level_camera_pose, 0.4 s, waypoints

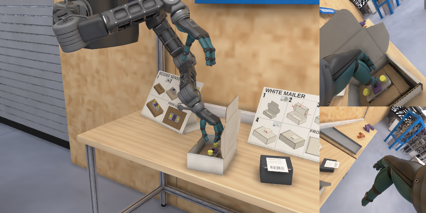R 124 231 1208, 0 100 0, 75 0 -66, 96, tips 15 -12 123, 21 106 124, 4 106 125, -13 107 122. L 213 637 1469, 9 100 -3, -84 9 54, 26, tips 16 -27 125, 21 -68 126, 4 -68 125, -13 -68 122. Base. Camera 758, -1 31 95, 100 2 0
R531558552500600500575500434096t500500500i500500500m500500500r500500500 L553659617509600497416509554026t500500500i500500500m500500500r500500500 B500500500

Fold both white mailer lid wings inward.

L553651624512599495455510589026t499500500
